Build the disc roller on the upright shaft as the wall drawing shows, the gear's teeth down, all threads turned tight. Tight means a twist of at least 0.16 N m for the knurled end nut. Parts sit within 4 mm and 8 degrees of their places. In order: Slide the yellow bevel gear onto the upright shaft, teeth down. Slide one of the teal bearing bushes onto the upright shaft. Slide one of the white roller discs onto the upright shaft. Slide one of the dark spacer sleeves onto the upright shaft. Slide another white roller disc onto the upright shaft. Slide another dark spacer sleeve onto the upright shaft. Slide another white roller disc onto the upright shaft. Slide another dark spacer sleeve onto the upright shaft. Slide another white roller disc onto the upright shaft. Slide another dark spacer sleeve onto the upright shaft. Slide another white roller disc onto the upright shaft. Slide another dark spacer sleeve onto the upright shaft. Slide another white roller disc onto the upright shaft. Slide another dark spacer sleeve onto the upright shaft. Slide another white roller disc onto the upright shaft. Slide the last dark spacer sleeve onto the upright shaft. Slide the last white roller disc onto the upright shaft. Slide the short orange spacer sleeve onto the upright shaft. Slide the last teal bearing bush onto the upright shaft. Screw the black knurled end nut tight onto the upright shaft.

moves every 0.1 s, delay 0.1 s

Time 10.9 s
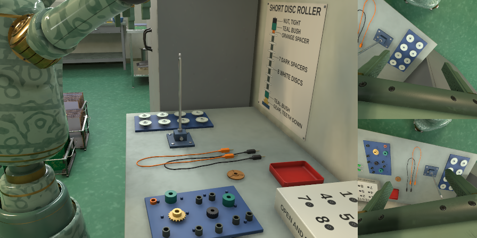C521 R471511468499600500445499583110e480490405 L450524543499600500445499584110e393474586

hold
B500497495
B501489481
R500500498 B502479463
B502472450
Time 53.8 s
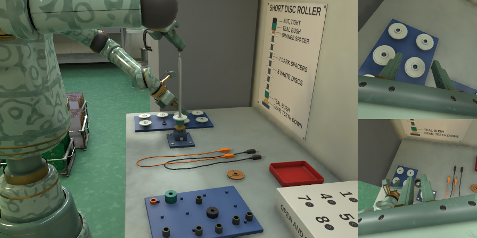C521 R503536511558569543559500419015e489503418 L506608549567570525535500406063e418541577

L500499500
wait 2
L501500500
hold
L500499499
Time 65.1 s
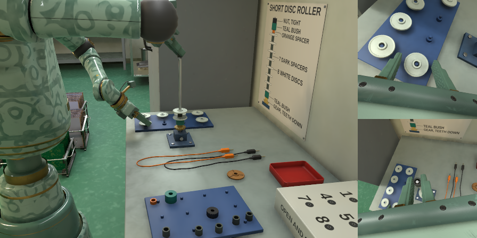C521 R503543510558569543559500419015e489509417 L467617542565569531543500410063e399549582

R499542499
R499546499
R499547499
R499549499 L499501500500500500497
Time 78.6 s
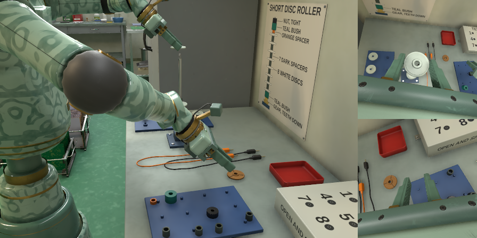C521 R536598419572570501502500400028e470527360 L501538512572570499498500400051e431503578

R517518459500506500500 L500500497
R512517469500503500500
R507513481
R502508492
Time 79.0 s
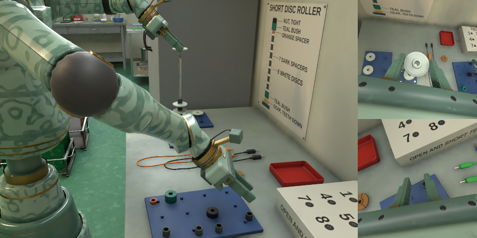C521 R544606400572570495492500400028e468527357 L502538510572570498498500400051e432503576

R500503498
hold
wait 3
R500499501
hold
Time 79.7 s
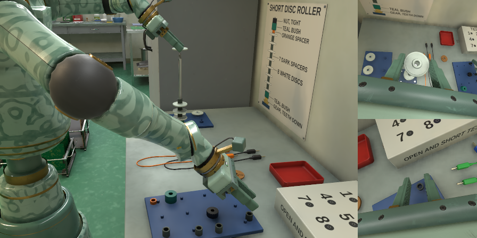C521 R545608398572570495492500400028e467528357 L502538510572570498498500400051e432503576

hold
hold
R499504500 L500502500
R498510500 L500505500
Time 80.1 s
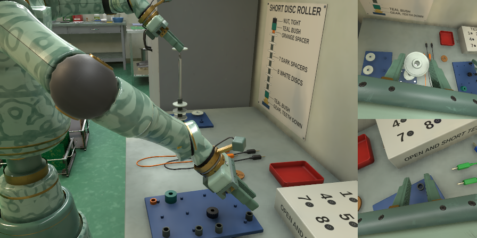C521 R545608399572570495492500400028e467528357 L502538510572570498498500400051e432503576

R498515500 L499509500
R499518500 L499513500
R499515501 L499519500
R499510500500500500484 L499525500
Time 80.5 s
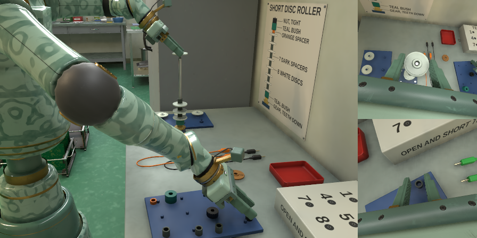C521 R544615398572570494492500400028e468531359 L502543511572570498498500400051e432506576

R500504500 L499533500
L499542500
R499500500 L499546500
R499500500500500500495 L499546500
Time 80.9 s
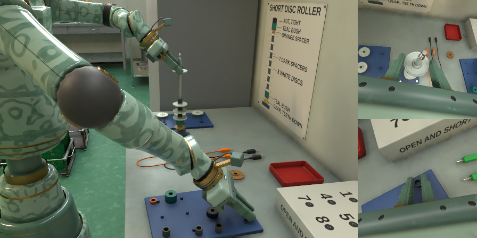C521 R544617399572570495492500400016e468533360 L502560511572570498498500400051e432515576

L499542499
R499499500 L499537500
R500495500 L499526500
R500489500 L499513500500500500513
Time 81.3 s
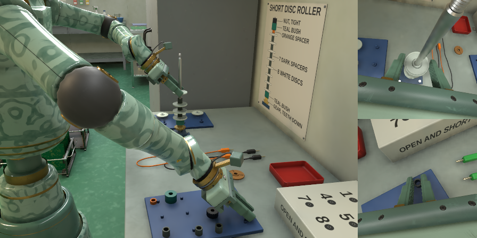C521 R544617399572570495492500400016e468533360 L502577511572570498498500400051e430526574

R498480505 L499505500500500500500
R496472513499498499500
R492469523499496500500e503485496
R488467533500494500500 L499498500
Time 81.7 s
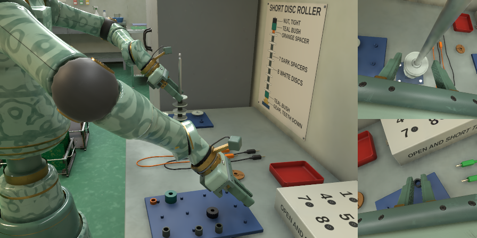C521 R543607403572569496494500400016e468529358 L502580510572570498498500400064e430529574

R486467538500494500500 L496496500
R486468540500493500500 L491493500
R486468542500493500500 L482489502
R485468542500493500500 L475488506500499500500
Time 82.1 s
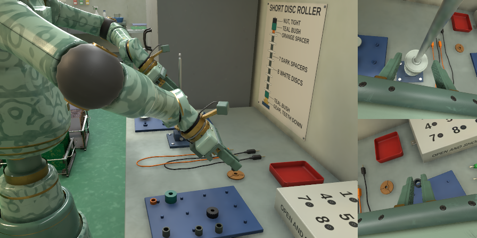C521 R537593419572569503505500400016e470524358 L499578511572570498498500400064e429528575

R484468543501493500500 L476492517500496500500
R485468542501493500500 L482499528500492500500
R485468542500493500500e515490518 L490507539500489500500
R485467543500492500500 L496515546501487500500
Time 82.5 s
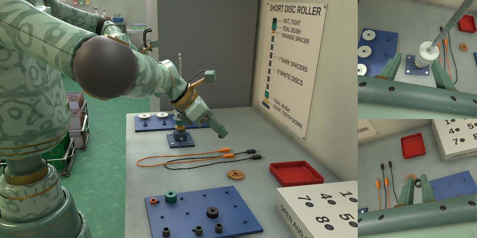C521 R530579438571569511515500401016e474522363 L490575519572569504506500400064e422527581

R485467543500493500500 L497522547501485500500
R484468542500493500500 L495527545500485500500
R485468541500493500500 L493530542500485500500
R485468541500493500500 L492532541500484500500
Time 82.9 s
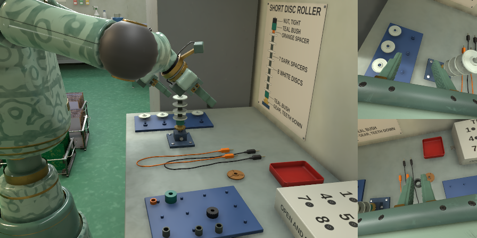C521 R523565456570569519526500404016e481518374 L489586540569569520527500404064e413530586

R484468542500493500500 L492533541500485500500
R484468541500493500500 L492532538500487500500
R485468541500493500500 L492530534501489500500e492506501
R485468541500492500500 L492527529501493500500
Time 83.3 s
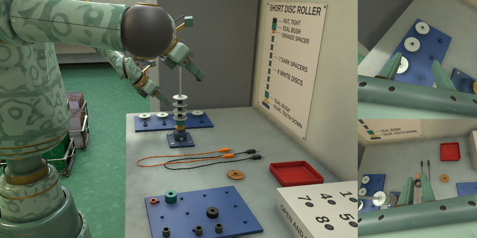C521 R516551475567569526537499407016e487512387 L486601557563570534548499412064e406535587

R484468541501492500500 L493519520500497500500
R483469541501492500500 L494512512
R483475541500492500500 L497505506
R484483540500491500500
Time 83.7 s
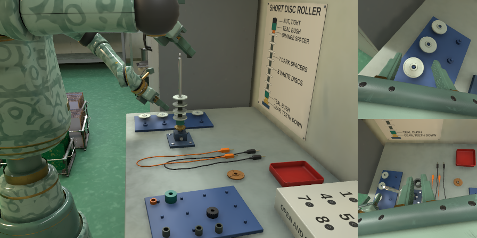C521 R509537493563569534548500412016e490504403 L483608565562569537552500414064e404536588

R486494536501491500500
R488502531501492500500
R491505521500495500500
R494504512
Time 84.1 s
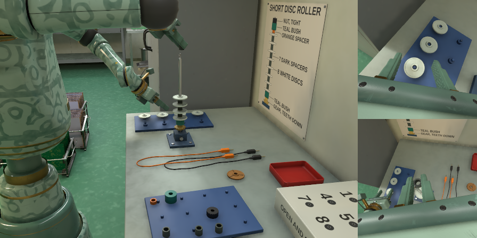C521 R504535509559570541558500418016e489502416 L483608565562569537552500414064e403536588

R497503505501499500500
hold
hold
hold
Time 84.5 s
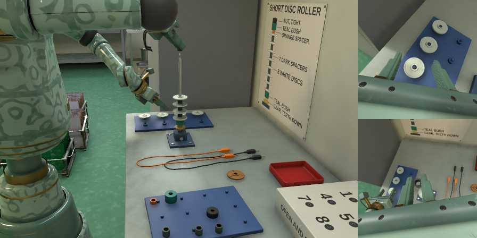C521 R503536511558569543559500419016e489503418 L483608565562569537552500414064e403536588

L499500500
hold
R500499499
L499500499
R500500499
hold
L500500500
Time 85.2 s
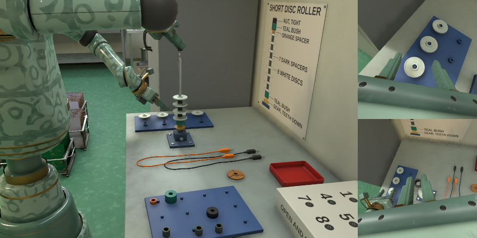C521 R503536510558569543559500419016e489504418 L483608565562569537552500414064e403536588

hold
R499500500 L500502500
R499502499 L500506500
R499507499 L499512500
R499511500 L499517500
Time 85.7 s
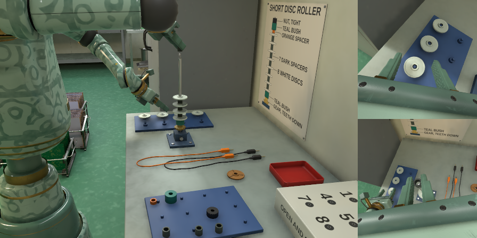C521 R503537510558569543559500419016e489504418 L483610565562570537552500414064e403537588

R499515500 L500517500
R499519500 L500512500
R499527499 L500506499500500500484
R499536499 L500502499
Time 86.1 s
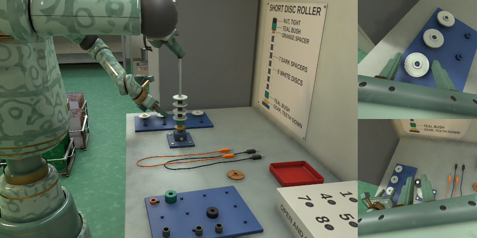C521 R503544510558569542559500419016e489508418 L483617565562569537552500414064e404540586

R499542500
R499544500
R499542499
R498538499 L499500500500500500496
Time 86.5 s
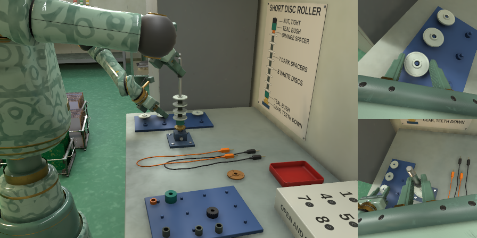C521 R503561510558570542559500419016e488519418 L483617565562569537552500414051e404541585

R498529500 L499498500
R498518500 L499493500
R499507499500499500512 L501483499
R499502499 L502472495500502500500
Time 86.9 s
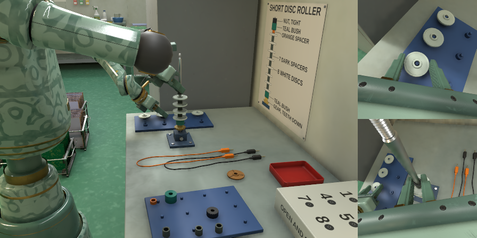C521 R503574510558569542559500419016e486526418 L483616565562570537552500414051e404540586

L504464490500504500500
R499499500 L506457484500506500500e504481507
R498498499 L508454480500507500500
R495494496 L509453478500508500500
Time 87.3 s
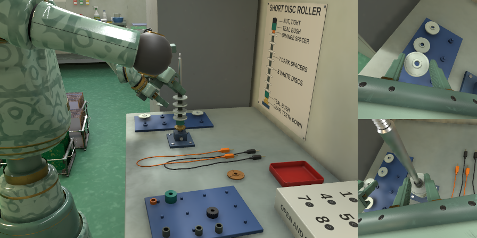C521 R503575510558569543559500419028e486527417 L485601561564569533547500411051e404533589

R490491490500501500500 L509452476500508500500
R485488482 L509452476500508500500
R487492470500504500500 L509452476500509500500
R494501457500507500500 L509453476500509500500
